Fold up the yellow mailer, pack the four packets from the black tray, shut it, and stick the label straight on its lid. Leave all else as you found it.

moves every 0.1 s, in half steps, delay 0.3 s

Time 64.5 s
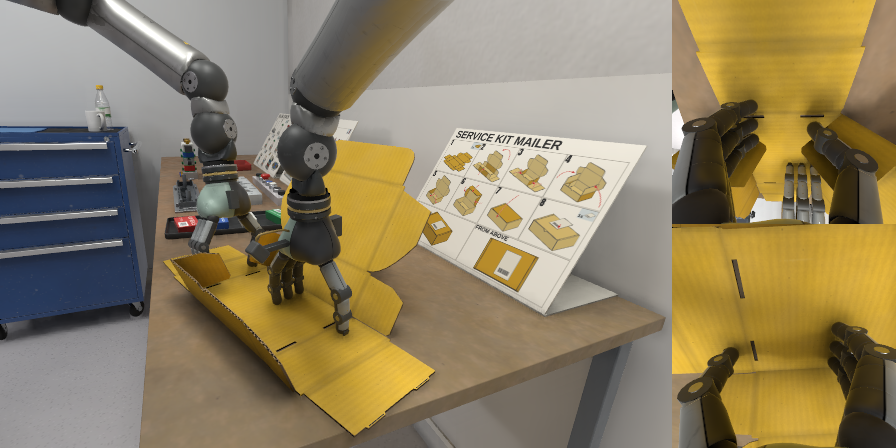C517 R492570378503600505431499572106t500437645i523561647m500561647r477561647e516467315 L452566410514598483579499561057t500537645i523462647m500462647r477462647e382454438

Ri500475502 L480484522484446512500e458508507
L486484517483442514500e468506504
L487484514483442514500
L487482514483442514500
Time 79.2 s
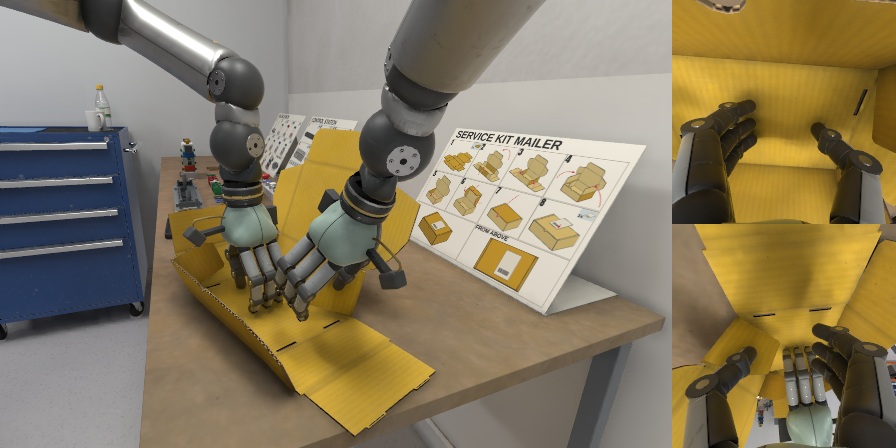C517 R495558368465588532426495432063t500459644i523540647m500540647r477540647e524460280 L466570391505600502433502574063t500541644i523460646m500460647r477460647e406463422

R487460448482498492500 Lt500502501
R455498427470496471500e499472487 Li500486502
R439520415465496458500e504480507 Lt500503501
R439536415465496453500e506490531 Li500486502
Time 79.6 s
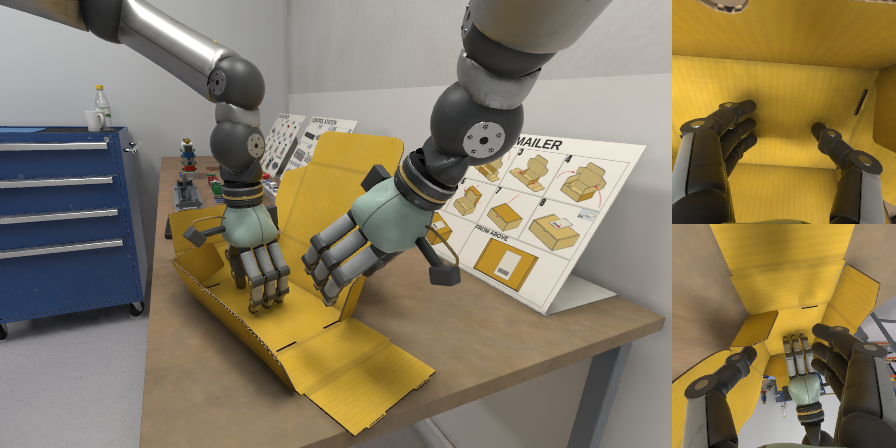C517 R503547359457583536426490433064t500458644i523540647m500540647r477540647e523457267 L466570390505600503433501574064t500541645i523461646m500460647r477460647e406463422

R448550428472498454500
R467560454483498457500 Li500486502
R495568491499498469500 Lt500504501
R519562522508500482500 Li500485502
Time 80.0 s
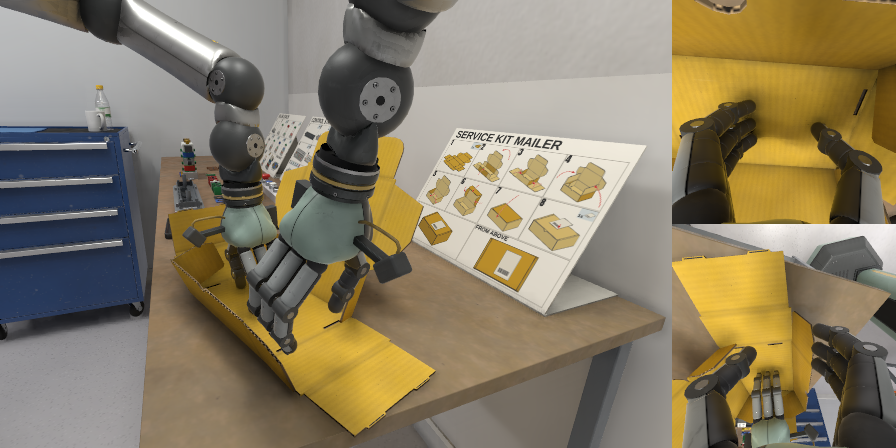C517 R491552341484598512426497433064t500458644i523540647m500540647r477540647e524453267 L466570391505600503433501574064t500541645i523460646m500460647r477460647e406464422

R536540535511500491500
R542512543512498500500
R540490551509498509500
R530482559508500514500 Lt500505502
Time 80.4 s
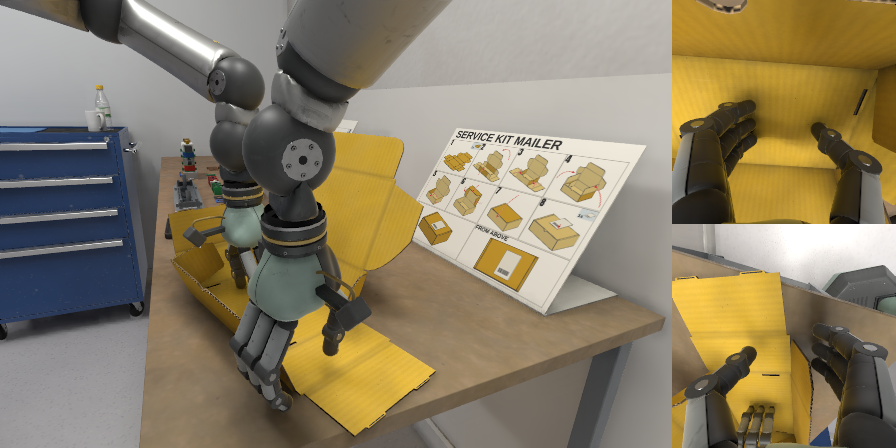C517 R492566340504599512427511433064t500458644i523540647m500540647r477540647e524459277 L466570390505600503433501574064t500541645i523460646m500460647r477460647e406463421

R510484568507498517500
R487490567504498516500r500497500e501498543 Lt500505501i500484502
R468496561500500512500e499502560
R466500549496500509500r500497500e498500558 Li500483502
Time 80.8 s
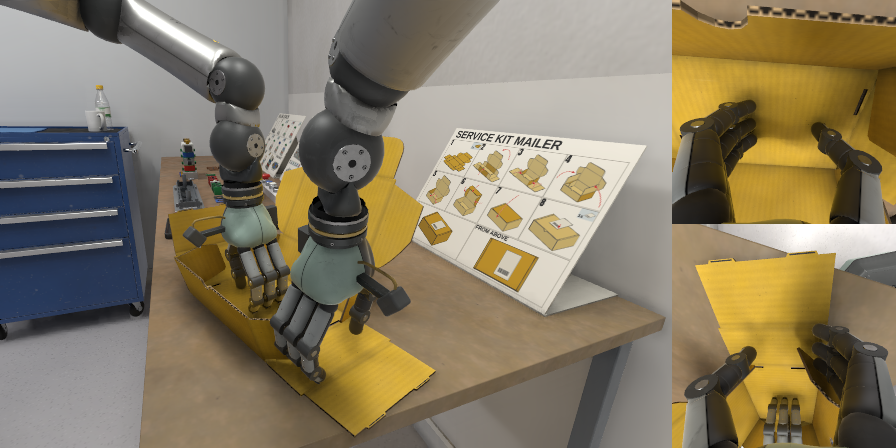C517 R500564351497598518427511433064t500458644i523540647m500540647r477542647e524459277 L466570390505600503433501574064t500541645i523460646m500460647r477460647e406463421

R478500526t500500501e498502533
R500500496500500500500
R523502460501502493500 Li500483502
R541500434505500493500 Lt500506501
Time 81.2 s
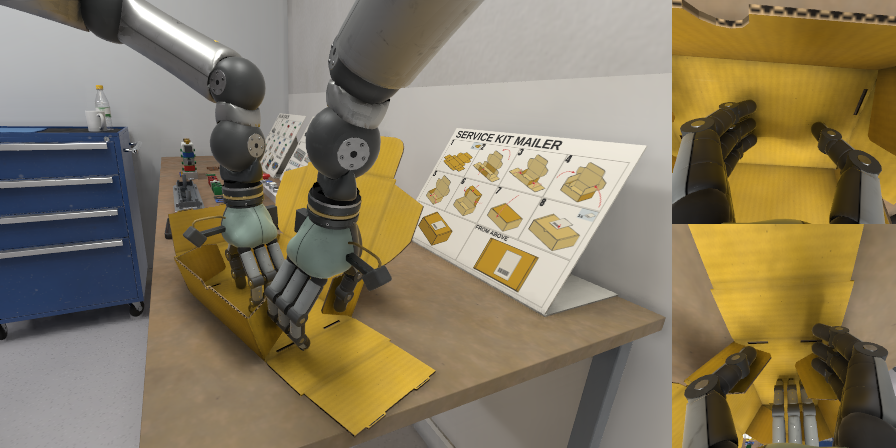C517 R494564363489598518427504432064t500458644i523540647m500540647r477540647e524459288 L466570390505600503433501574064t500541645i523461646m500460647r477460647e406463421

R550494429512494505500 Li500482502
R556488432519488522500r500501500
R556484441525482536500
R557480445528480546500
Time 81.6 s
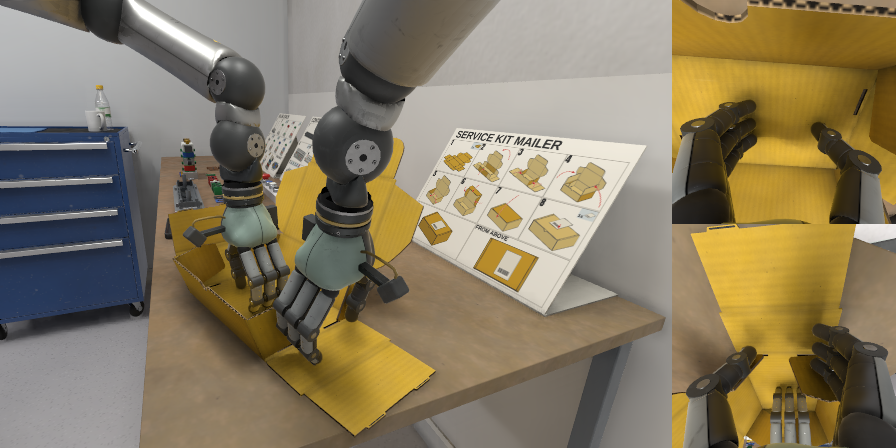C517 R499563353492598520427508432064t500458645i523540647m500540647r477539647e524459280 L466570390505600503433501574064t500541645i523460646m500460647r477460647e406463421

R557478450529478548500r500501500 Li500481502
R558480452531478547500 Lt500506500
R555482451529478548500e510506531 Li500480501
R546484456525482541500e516508549
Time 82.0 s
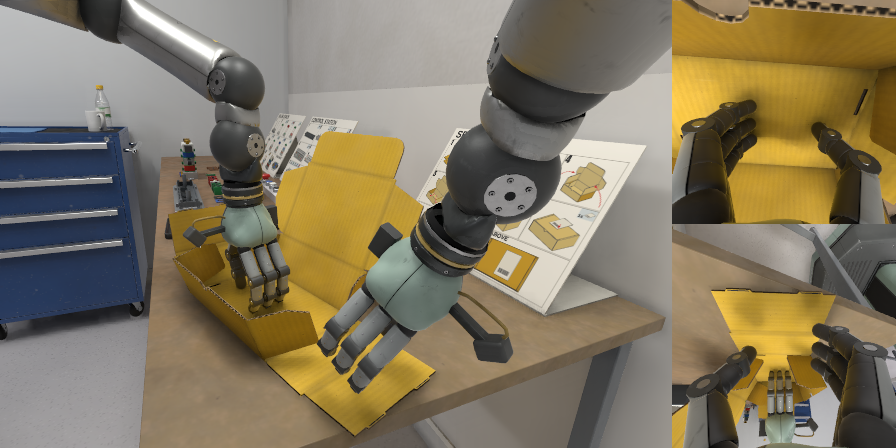C517 R511559340462586535435503424064t500458645i523540647m500540647r477540647e520457255 L466569390505600503433501574064t500542645i523461647m500460647r477460647e406463422

R526488481514490522500e509508536 Lt500507500
R504496495505496509500
Li500479501
hold
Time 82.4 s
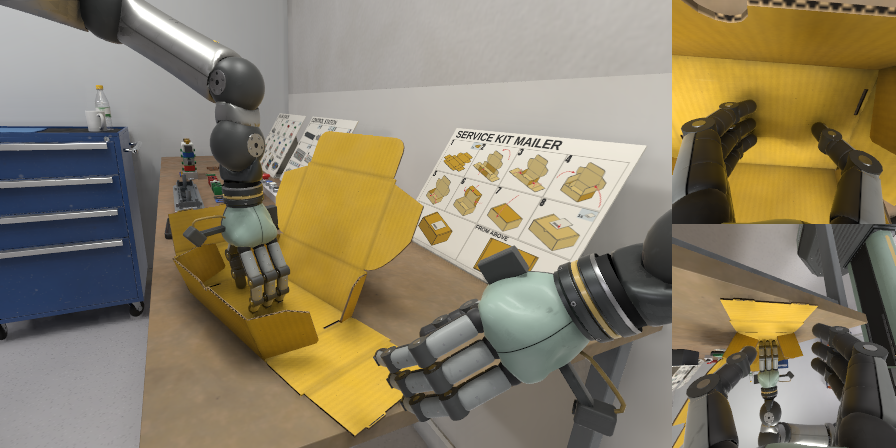C517 R522555330434562543446501416064t500458645i523540647m500540647r477540647e521458258 L466570390505600502433502574064t500542645i523461647m500460647r477460647e406463422

Rt500498500i500502500m500502500r500502500 Lt500507501
Rt500484500i500515500m500515500r500515500
Rt500463495i500534497m500534497r500535497 Li500478501
Rt500449486i500550488m500549489r500550488
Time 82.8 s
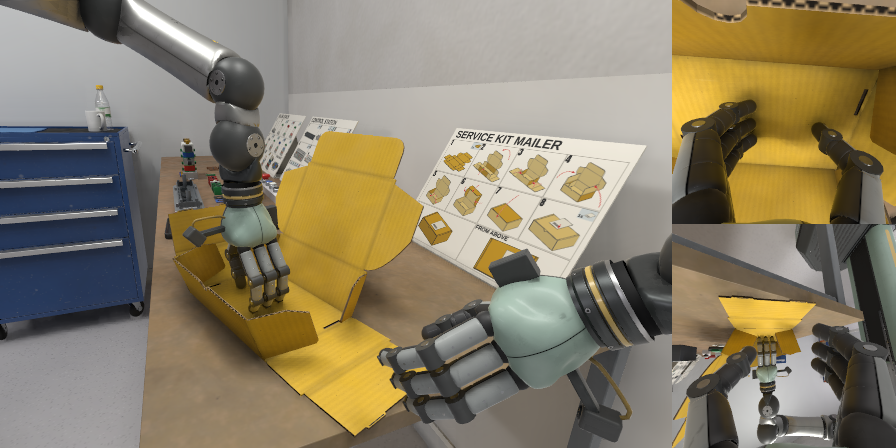C517 R521554330433560543447501415064t500458645i523540647m500540647r477540647e522459260 L466570390505600502433502574064t500542644i523461647m500460647r477460647e406463422

Rt500452480i500546483m500546483r500545483 Li500478500
Rt500468482i500530485m500530485r500529485
Rt500486490i500514490m500515490r500515490
Rt500494494m500506495 Lt500508501i500478500
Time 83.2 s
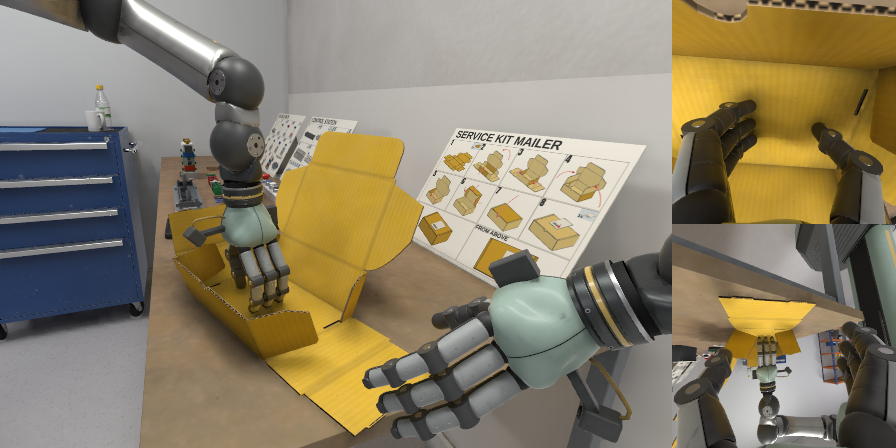C517 R521554330433560543447501415126t500421640i523581642m500580642r477581642e522459260 L466570390505600502433502574064t500542645i523461647m500460647r477460647e406463422

Rt500495495
Rt500496496 Li500477501
R495512516500496500500t500498498i500501499
R489536543500488500500
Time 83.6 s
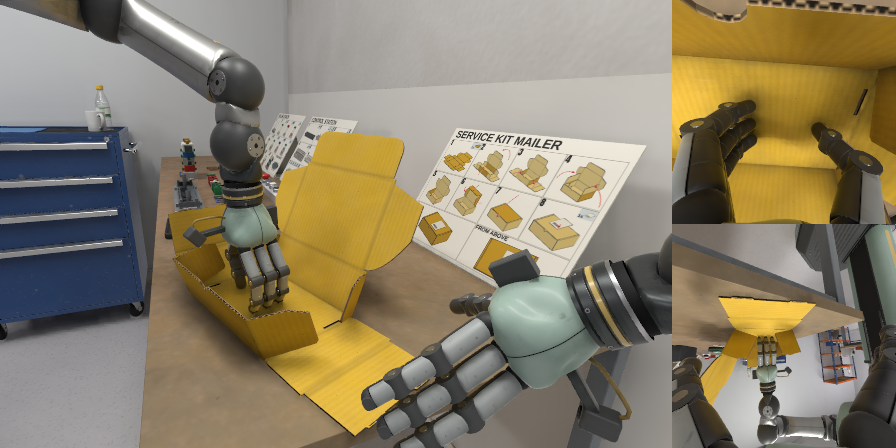C517 R521554330433560543447501415126t500400628i523601629m500602629r477602629e522459260 L466570390505600503433501574064t500541645i523460646m500460647r477460647e406463422

R484552562500482500500
R481556568499480498500
R475546562499484498500 Li500476501
R468526557500490500500
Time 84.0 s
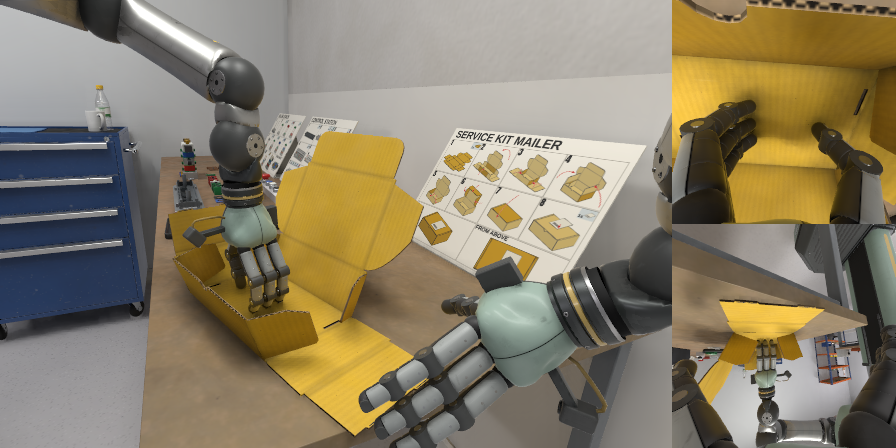C517 R520559336430560539452501412126t500398625i523601629m500603629r477602629e523461266 L466570390505600503433501574064t500542645i523460646m500460647r477460647e406463422

R461512549500496500500 Lt500509502
R459506546499498498500
R459504546499498498500 Li500476500
R458502548500498500500 Lt500509501
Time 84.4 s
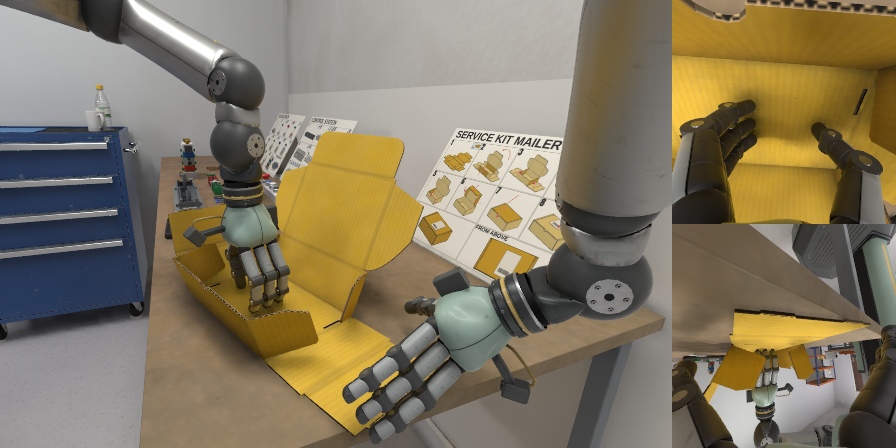C517 R514567349427560531461501408126t500398625i523601629m500603629r477602629e523468285 L466570391505600503433501574064t500541645i523460646m500460647r477460647e406463422

R460502543
R457500538
R458496523500506500500
R461490504500514500500 Lt500509500i500475500
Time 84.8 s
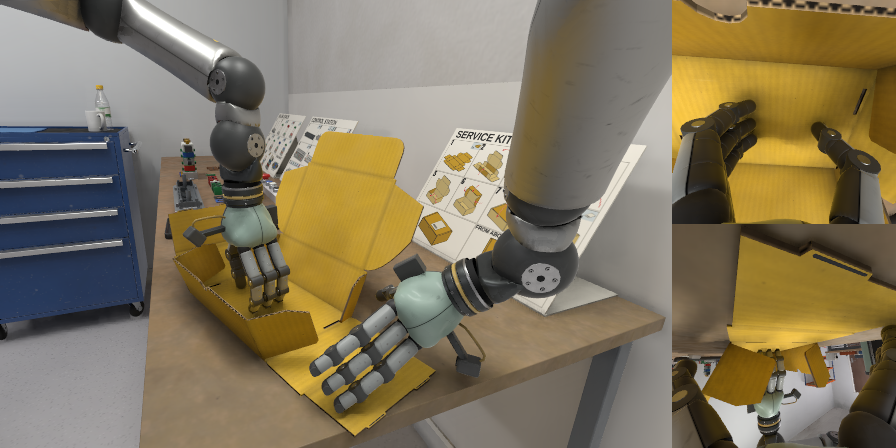C517 R505568359426560530463500407126t500398625i523601629m500603629r477602629e522470289 L466569391505600503433501574064t500541646i523460647m500460647r477460647e406463421

R461490496500524500500
R457492501503534501500
R456494511503542501500 Lt500508500
R459494521501546502500
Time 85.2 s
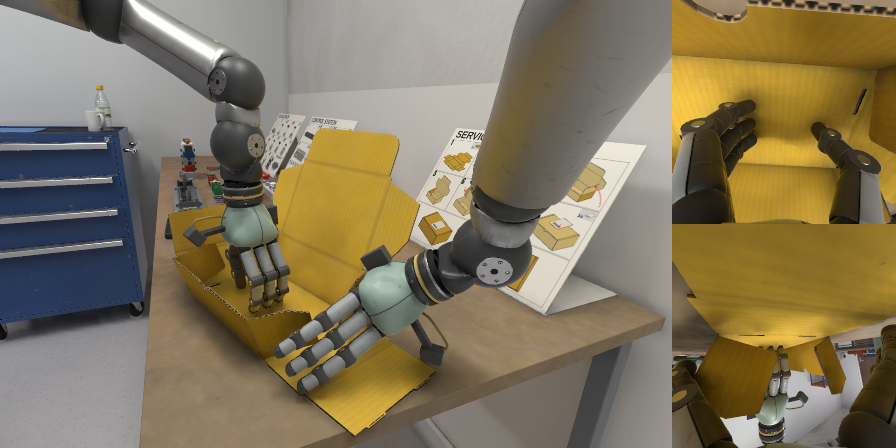C517 R497567362429561535456500410126t500398625i523601629m500603629r477602629e522472284 L466569391505600503433501574064t500541645i523460647m500460647r477460647e406463421

R471494521501538502500 Li500475499
hold
R495500507502504499500
Rr500497502
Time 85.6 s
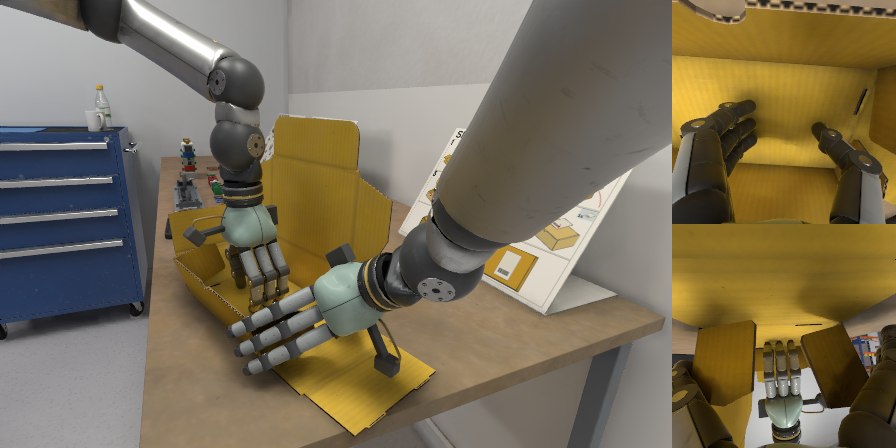C517 R489566365442561555431500428126t500397625i523601629m500603629r477604627e520475266 L466570391505600503433501574064t500542645i523460647m500460647r477460647e406463422

Li500475500
R498502505i500496502m500496502r500498501
R499500507i500492505m500491505
R502500508i500489507m500489507r500502499
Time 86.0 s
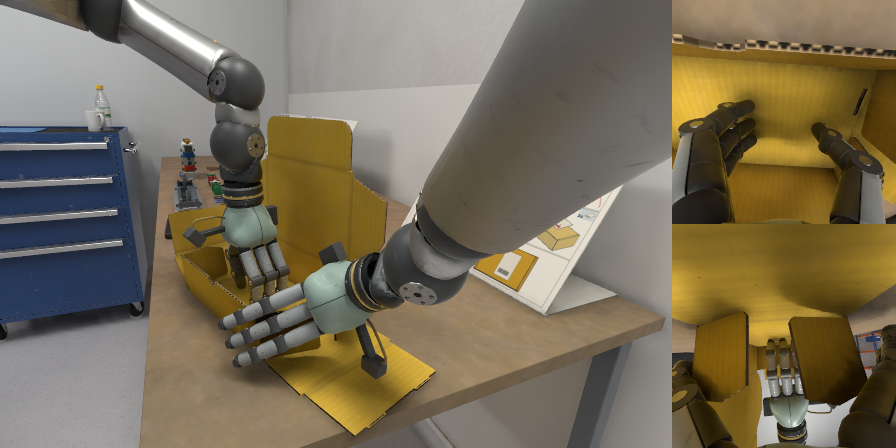C517 R488566366445560558427500431126t500397625i523601629m500603629r477603628e519476263 L466570391505600503433501574064t500541645i523459646m500460647r477460647e406463422

R502500508i500489507m500489507 Lt500507500m500500499
R502500508i500489508m500489508
R500500509t500504503i500501499m500500499r500495504
R501500511 Lt500507501
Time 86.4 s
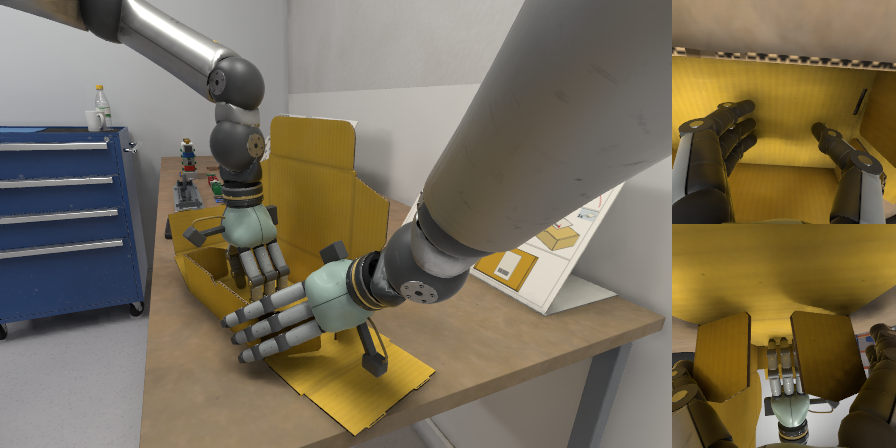C517 R488566366445560558427500431126t500397625i523592635m500593634r477603628e519476264 L466570391505600503433501574064t500541645i523459646m500460647r477460647e406463422

R501500511t500507506i500502498m500501499r500492506
R500500509t500505505m500499501r500495503 Lm500500501
R500500509r500497502
R500500509 Li500476500
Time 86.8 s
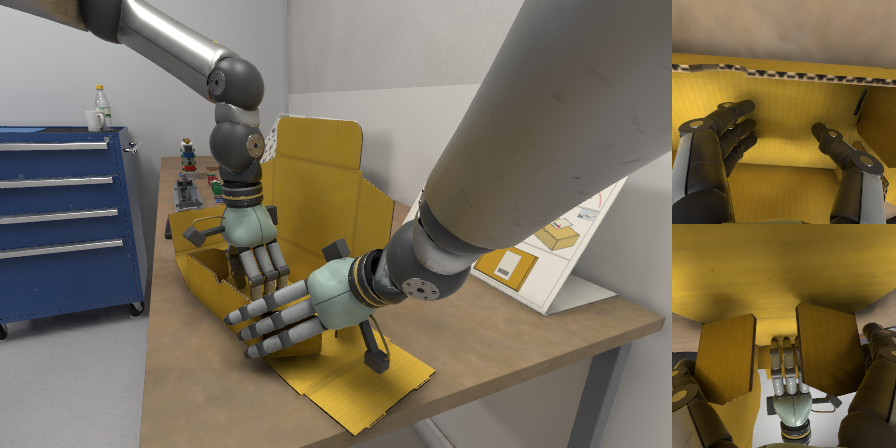C517 R489566367445560559427501431126t500399626i523590636m500590636r477600630e519476264 L466570391505600502433502574064t500541644i523459646m500460646r477460647e406463422

Rm500498501
Rt500502501
Rm500497502
hold
Lt500507502
Rt500500501m500496502
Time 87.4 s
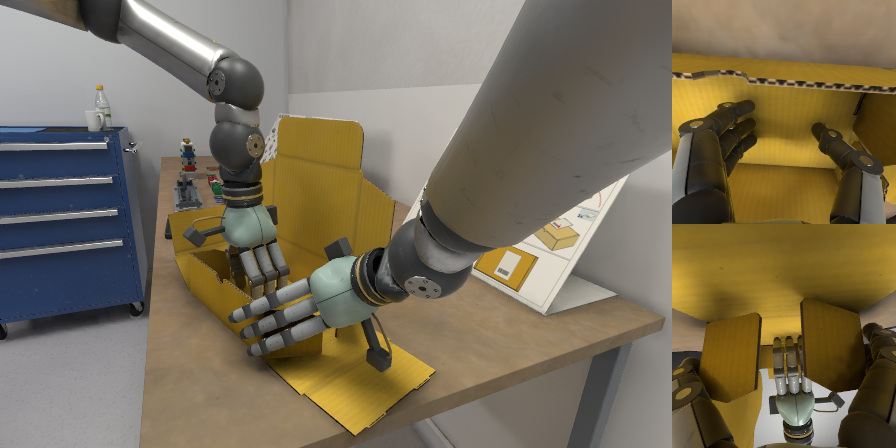C517 R490565368446560559427501432126t500402628i523589637m500590636r477599631e519476264 L466570391505600503433501574064t500541644i523459646m500460647r477460647e406463422

Rt500511510r500494506 L496532500i500477501
Rt500513512
Rt500513511
Rt500508506r500492506
R493504508t499506504m499496502r501490507
Rt499505504m499496503r501490508
